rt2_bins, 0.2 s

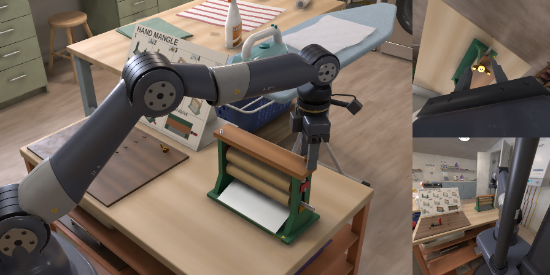R 622 -264 203, -1 0 -100, -64 -77 1, 46. Base. Camera -169 -763 860, 58 60 -55, 70 -71 -4

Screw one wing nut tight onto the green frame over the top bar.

0 128 128 128 131 128 214 148 128 128 128
